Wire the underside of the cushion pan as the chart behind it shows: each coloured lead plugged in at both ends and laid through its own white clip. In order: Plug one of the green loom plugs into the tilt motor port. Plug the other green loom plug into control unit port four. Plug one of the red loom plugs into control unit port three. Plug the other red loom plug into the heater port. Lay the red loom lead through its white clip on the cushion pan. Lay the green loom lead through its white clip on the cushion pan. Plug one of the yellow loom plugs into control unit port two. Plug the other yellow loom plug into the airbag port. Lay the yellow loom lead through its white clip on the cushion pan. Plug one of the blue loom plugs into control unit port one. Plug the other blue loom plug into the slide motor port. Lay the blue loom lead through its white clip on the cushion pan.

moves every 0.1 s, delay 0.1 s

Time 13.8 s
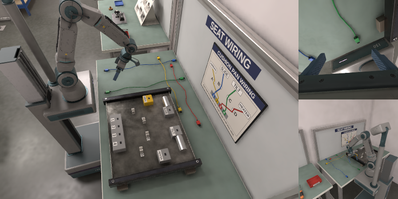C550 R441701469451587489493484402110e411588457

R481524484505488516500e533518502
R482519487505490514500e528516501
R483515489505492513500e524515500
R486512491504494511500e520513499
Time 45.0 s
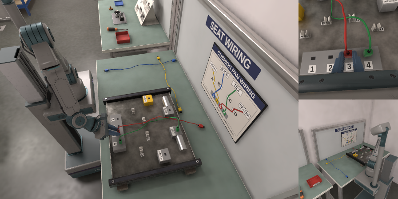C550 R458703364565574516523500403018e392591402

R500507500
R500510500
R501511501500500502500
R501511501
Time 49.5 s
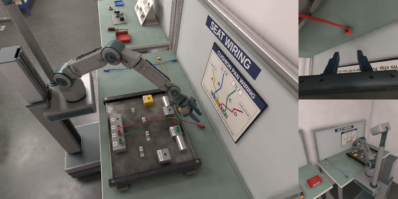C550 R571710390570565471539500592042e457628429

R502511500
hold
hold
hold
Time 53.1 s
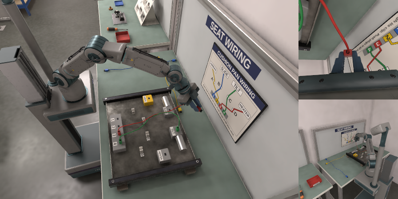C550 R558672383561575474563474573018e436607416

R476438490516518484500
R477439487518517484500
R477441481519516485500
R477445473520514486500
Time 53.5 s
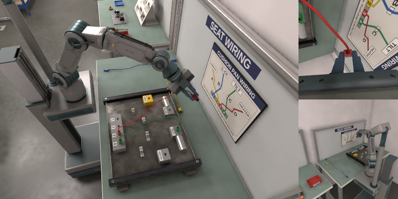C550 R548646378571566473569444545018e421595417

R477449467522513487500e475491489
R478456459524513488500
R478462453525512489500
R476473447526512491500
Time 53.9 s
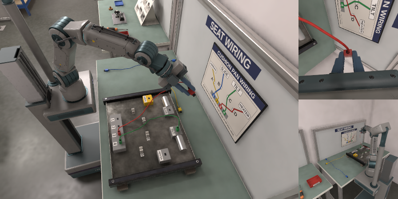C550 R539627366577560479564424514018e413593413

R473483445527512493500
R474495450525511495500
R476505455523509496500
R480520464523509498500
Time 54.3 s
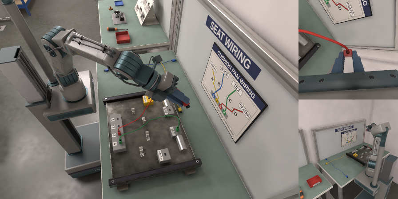C550 R528619344580559488554420473018e410597401

R483535472523509500500
R487549483525511501500
R490559492527512503500
R494565500528513506500
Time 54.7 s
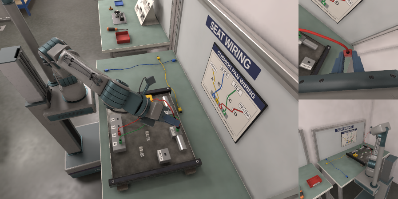C550 R521632331580560497547435440018e408602391

R497568505528513508500
R497568507527514510500
R496566508525514511500
R497563508520513510500
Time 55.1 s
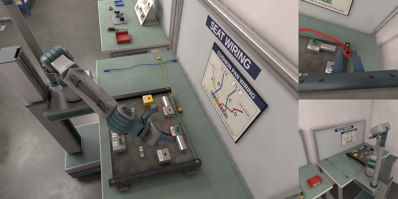C550 R519664333572569510535476410018e413610384

R497560509515510509500
R497556508510507506500
R497552506506504504500
R498542504503502502500
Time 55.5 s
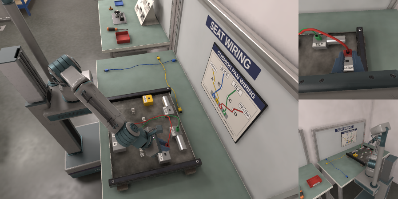C550 R518686336566574515525497403018e416615381

R499530502
R500515501
R500505500
hold
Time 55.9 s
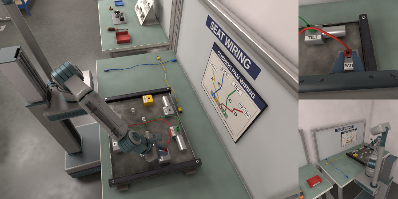C550 R518700337565574516523500403018e418619378

hold
hold
hold
hold
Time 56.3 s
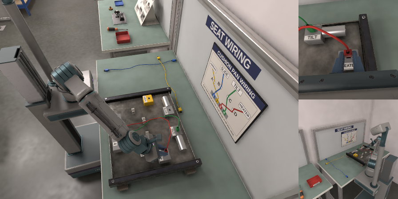C550 R518700337565574515523500403018e418619378

R498505500
R498509501
R499510501
R502507501
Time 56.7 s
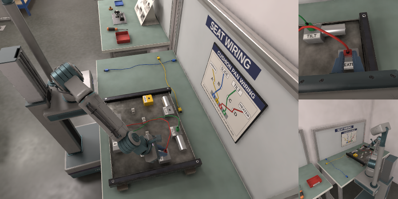C550 R517702337565574515523500403018e418620377

R501506500
R500507500500500501500
R500509500
R500511500499500502500
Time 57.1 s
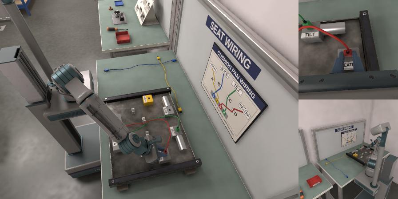C550 R517704337565574515523500403018e418622376

R500511501
R501512501500500503500
hold
hold
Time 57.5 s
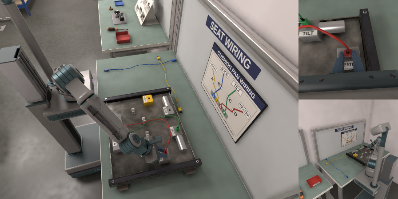C550 R518706337564575515523500403018e419622377

R500505500500500501500
R500502500500500500500
R500500500
R500499500501500500500
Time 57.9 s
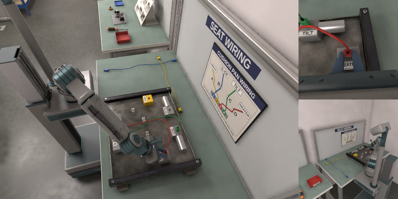C550 R518706337564575515523500403018e419622377

hold
R500499500500500499500
hold
hold
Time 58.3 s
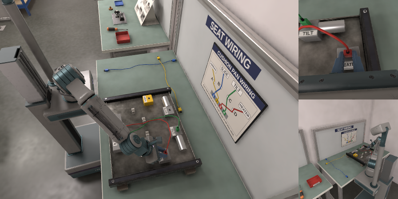C550 R518706337565575515523500403018e419622376

R500499500500500500518
hold
hold
hold
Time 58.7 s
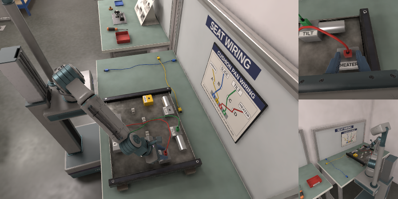C550 R518706337565575515523500403036e419622376

R498499500
R488490498
R477480497501501500500
R470472503503503502500
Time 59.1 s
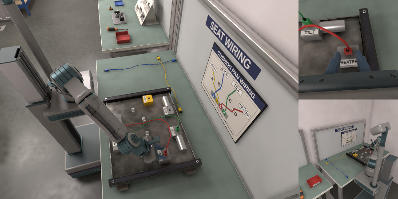C550 R514703336565575515523500403036e417620377

R470469512507506506488
R477471525513515513500
R484475534517524519500
R493479538516530522500
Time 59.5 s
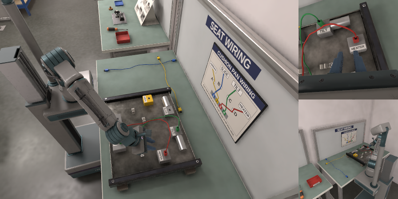C550 R503691343557580515505515401024e411608385

R498483537512532522500
R505488534508534521500
R512491531505535519500
R519495527501536517500
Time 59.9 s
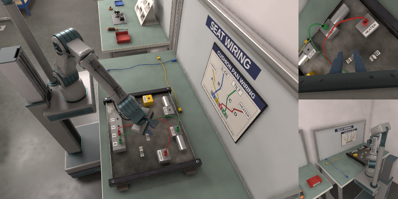C550 R504684359534594505448523418024e421599409

R523499523498537515500
R526501520495538513500
R527502517492539510500
R529502514490535506500
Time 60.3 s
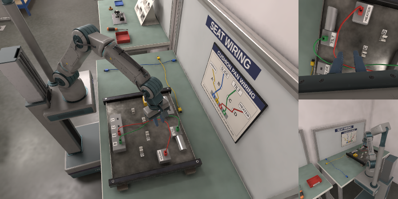C550 R512684367515598489413508452024e432602420

R529504511490529503500
R522510506494518502500
R513514503497507501500
R505510501499502500500
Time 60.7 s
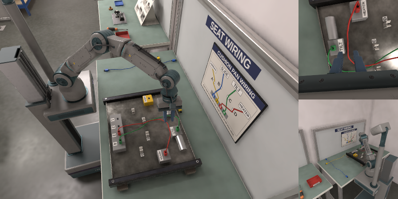C550 R523687371503597475401499485024e446612429

R501503501
hold
hold
hold
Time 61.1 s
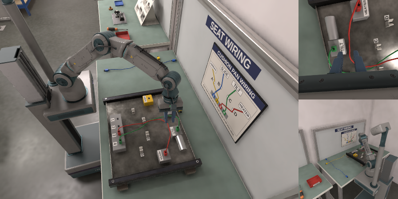C550 R523689371503597474401500486024e447614430

hold
R498509502497501499500
R497518503494503499500
R498520501493504499500
R499518497495503499500
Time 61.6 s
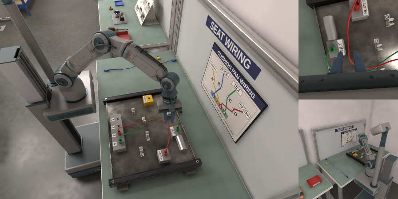C550 R523692372504595470401500488024e448614432

R499515495
R500511496
R501507498
R500504498
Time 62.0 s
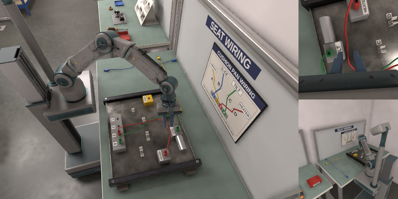C550 R523699370504594466400500491024e450616434

R500502499
hold
R500500500499500500476
hold
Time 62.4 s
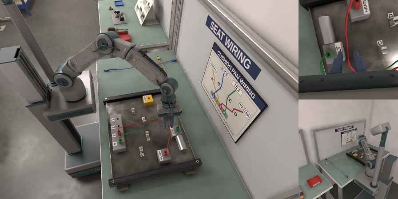C550 R523700370504594466400500490024e450617434

hold
hold
hold
hold
R500500492502491502500
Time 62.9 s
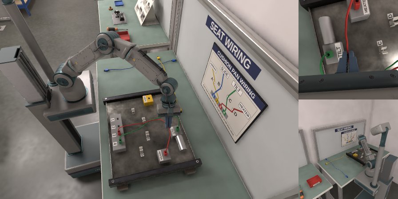C550 R523700370504594465400500490003e450617434

R499500484504482504500
R498500480506474505500
R499499484506469505500
R499499487506467504500
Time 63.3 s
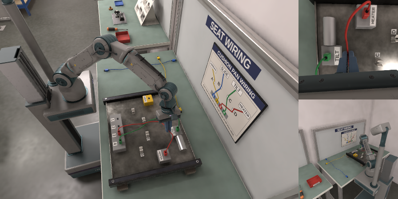C550 R522700363508596474410495456003e447616423

R499500487505467503500
R497501486505466503500
R494500487504466502500
R492500489504466500500
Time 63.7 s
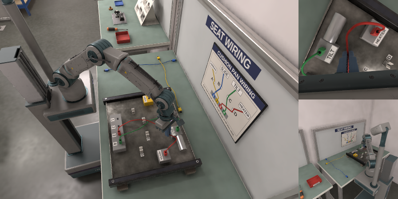C550 R522700358513598485437496422003e444616414

R491500490503466499500
R490500491503466499500
R488500492502465498500
R487500494502465496500
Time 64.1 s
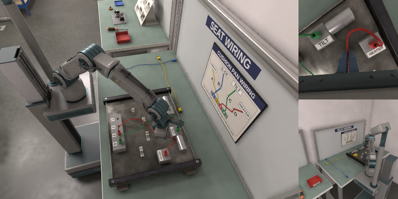C550 R517700354519598499489501401003e436615400

R486500495502466495500
R485500496501467495500
R482501495500468494500
R471501492500477495500
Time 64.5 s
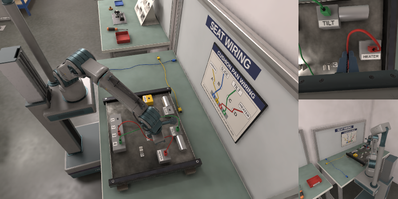C550 R511700352524597509532501405003e429614393

R461503489501487497500
R462508490
R472515492
R485522496
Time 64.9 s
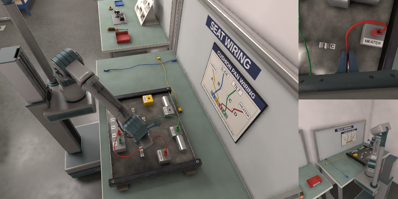C550 R497703348526595514548500412003e419611387

R495523499
R499515500
hold
R500500500499500500500
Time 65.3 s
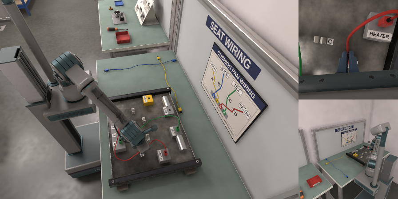C550 R495710347526596515547501412003e418612385

hold
hold
hold
R501500500500503500500
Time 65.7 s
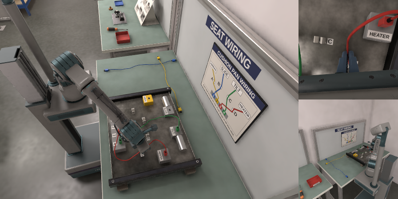C550 R495710347526596514548500412003e418612385

R501500500500506500500
R501500501500508500500
R501501501500508500500
R501501501500508500500
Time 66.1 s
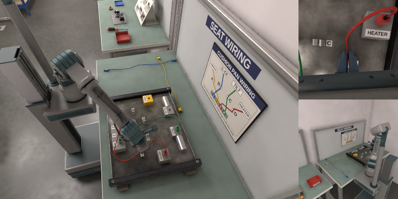C550 R495710347527596512539500408003e418611386

R500501500500508500500
R500501499500508500500
R500501500500508500500
R501501500500507500500
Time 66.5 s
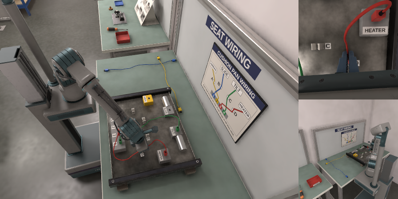C550 R495711347528596508528500404003e419610388

R501501500500507500500
R500502499500507500500
R500503500500507500500
R500506500
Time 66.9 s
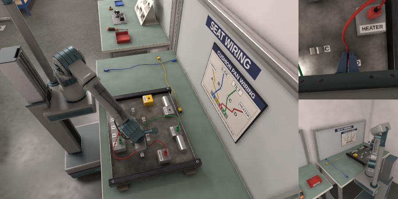C550 R495711347529596505518500402003e420610390

R500510500
R499513500
R500511501500499500500
R500506503499490502500
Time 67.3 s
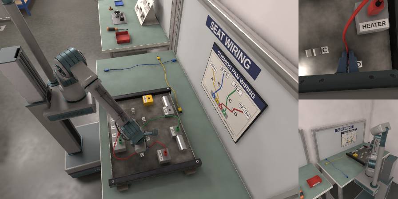C550 R495716347529596505516500401003e421611389

R501502506499480504500
R500501508498472506500
R499500509497468507500
R498499509497470506500
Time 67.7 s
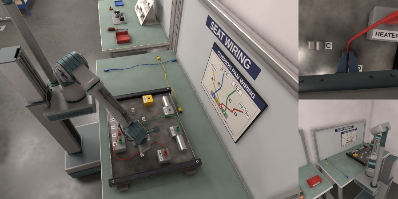C550 R495717349520597510546500411003e422614387

R498500508497476504517
R499500504498486502500
R500500502
hold
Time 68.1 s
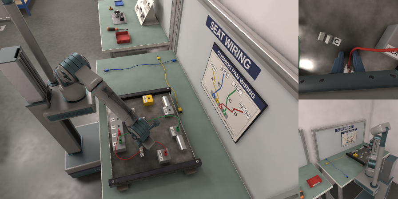C550 R495717352512599511570500428020e424615387

hold
hold
R503486496500500500524
R506472493
R504459497
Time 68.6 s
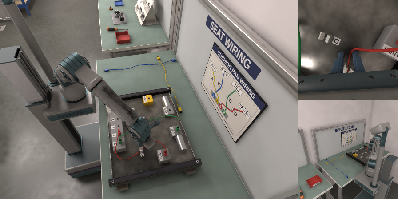C550 R496713351512599511569500428034e424615387

R497453505500500500480
R486451516
R479455526
R480464538501501499500
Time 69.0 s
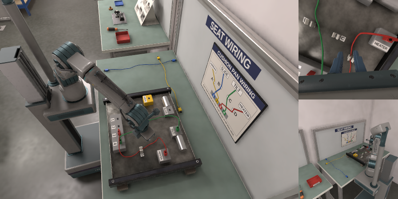C550 R492694355512599511570500428024e419607393

R485474548502502499500
R492486555503502498500
R500496558503502497500
R509507551503502498500
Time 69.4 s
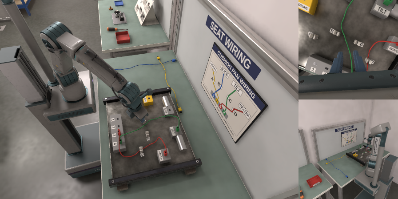C550 R487684375515598513568499426024e409594406

R516516540503502498500
R524526523503502498500
R527531509502501498500
R521529501
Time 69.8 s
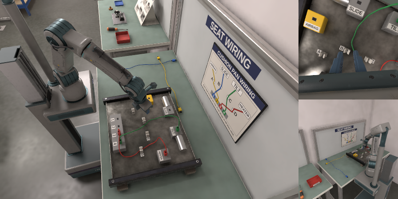C550 R496694390519597517566500424024e414595408

R511523500
R503512500500501499500
hold
hold
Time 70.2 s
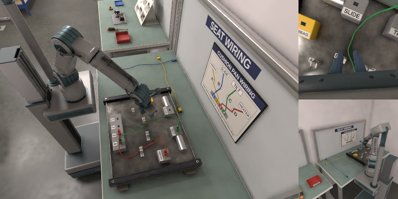C550 R499700390520597517565500424024e418598406

hold
R500500500
R500502500499500501500
R502508501495500506500
R503514503490501513500
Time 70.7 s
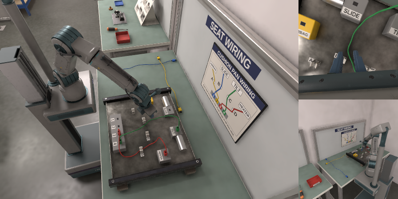C550 R499701390519597516565500424024e420599407

R504518505487501517500
R502518503485501519500
R500518500484501518500
R499519499486502516500
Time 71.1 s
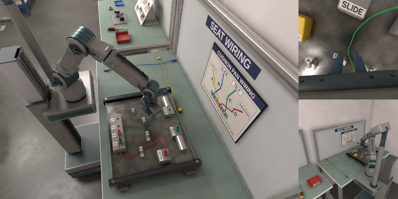C550 R500707391498600499564501423024e430603413

R497518498491501510500
R497515498
R497510498
R498506499
